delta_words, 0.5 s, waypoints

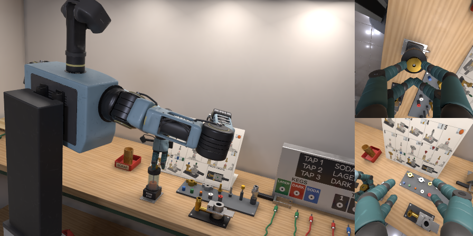R 193 595 1409, -5 77 64, 100 0 7, 72, tips 19 -44 131, 19 44 131, -19 44 131, -19 -44 131. L -2 717 1425, 0 100 0, 12 0 99, 23, tips 19 20 130, 19 -19 130, -19 -5 126, -19 5 126. Base. Camera 1730, 4 33 94, 99 -11 0

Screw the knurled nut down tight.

R right 0 close 1t500500500i500500500m500500500r500499499 L near 2 cw 10 close 15t500477490i501534482m500519488r500481488 B500500500
